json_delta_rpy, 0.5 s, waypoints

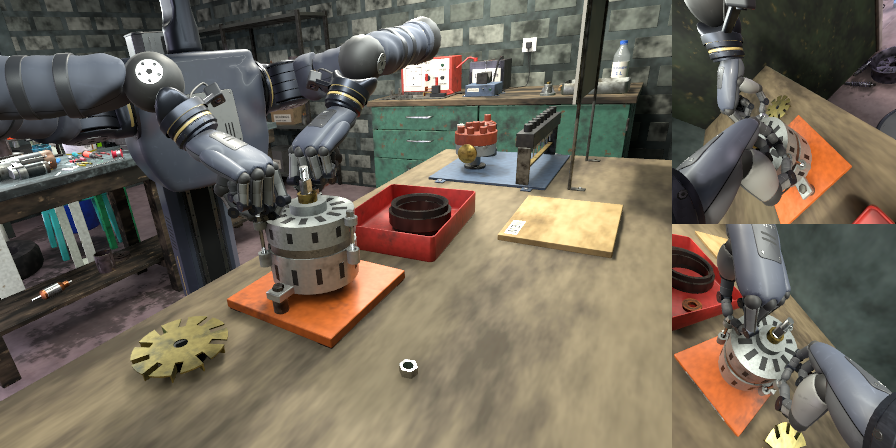R 499 -110 140, 1 0 -100, 82 57 0, 0, tips 16 37 106, 19 56 108, 7 45 62, -10 42 56, -22 42 51. L 467 15 141, 0 -1 -100, -8 100 -1, 0, tips 21 -37 107, 18 -57 109, 7 -45 63, -10 -42 56, -22 -42 51. Camera 1002 -344 345, -75 55 -37, 62 78 -9

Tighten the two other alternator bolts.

{"right": {"position": {"x": 1.6, "y": -1.1, "z": -0.2}, "rotation": {"roll": -0.1, "pitch": 0.2, "yaw": -0.2}, "grip": 0.03, "thumb": {"thumb_x": 0.1, "thumb_y": -3.0, "thumb_z": 0.2}, "index": {"index_x": -0.5, "index_y": 3.2, "index_z": 0.0}, "middle": {"middle_x": 0.0, "middle_y": 0.0, "middle_z": -0.1}, "ring": {"ring_x": -0.2, "ring_y": 0.2, "ring_z": -0.2}, "little": {"little_x": 0.4, "little_y": 0.0, "little_z": -0.1}}, "left": {"position": {"x": -3.0, "y": -0.3, "z": -1.1}, "rotation": {"roll": 0.4, "pitch": 0.1, "yaw": -0.3}, "grip": 0.03, "thumb": {"thumb_x": -0.3, "thumb_y": 3.0, "thumb_z": 0.1}, "index": {"index_x": -0.9, "index_y": -3.0, "index_z": 0.1}, "middle": {"middle_x": 0.0, "middle_y": -0.1, "middle_z": 0.0}, "ring": {"ring_x": 0.1, "ring_y": 0.6, "ring_z": 0.0}, "little": {"little_x": 0.3, "little_y": 0.0, "little_z": -0.2}}}
